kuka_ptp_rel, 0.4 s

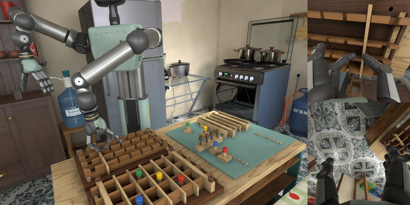R joints 133 45 -128 115 -73 24 63, 484 -271 349, 0 0 -100, 0 100 0, 126, tips 0 -75 145, 23 74 147, 0 74 147, -23 74 147. L joints 91 8 -121 73 -67 11 -69, 552 81 96, -8 9 -99, 69 -71 -12, 13, tips 0 16 145, 23 -84 142, 0 -14 147, -23 -89 140. Torso joints 835. Base. Camera 1210 511 542, -92 -24 -32, -23 97 -6

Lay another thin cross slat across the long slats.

R: PTP_REL {A1 0.00, A2 0.08, A3 -0.06, A4 -0.05, A5 0.00, A6 -0.01, A7 -0.13}
L: PTP_REL {A1 2.16, A2 14.14, A3 0.06, A4 19.13, A5 0.81, A6 -7.43, A7 3.30}
L: GRIP(15.6)
L: SET_thumb({thumb_x 0.0, thumb_y -2.2, thumb_z 0.9})
L: SET_index({index_x 0.0, index_y -9.9, index_z -7.7})
L: SET_middle({middle_x 0.0, middle_y 1.0, middle_z 1.0})
L: SET_ring({ring_x 0.0, ring_y -7.2, ring_z -6.0})
